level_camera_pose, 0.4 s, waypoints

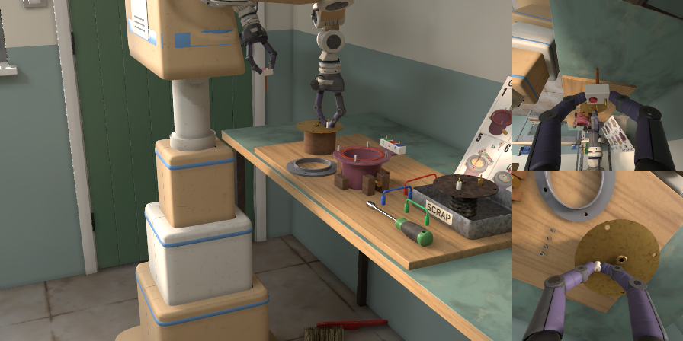R 204 481 1746, 0 100 0, -75 0 66, 4, tips 0 -11 145, 0 10 146. L 25 373 2022, 29 88 -39, 80 0 60, 31, tips 0 24 146, 0 -23 146. Base. Camera 591, 0 34 94, 100 1 0
R551620687500600500425500566004t500500500i500500500 L506593755529588461580500560031t500500500i500500500 B500500500

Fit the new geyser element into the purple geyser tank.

R551620687494600506425491566000t500516492i500477488 L506593755529588462580500560016t500488496i500516494
